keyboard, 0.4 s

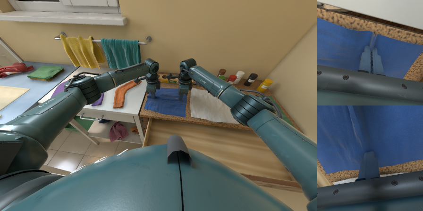R 135 467 456, -1 100 -1, 14 1 99, 0. L -34 478 479, 1 100 0, 14 -1 99, 2. Base. Camera 1271, 0 76 65, 100 0 0

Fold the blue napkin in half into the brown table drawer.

R> a1 s4 i1 z39 L> x2
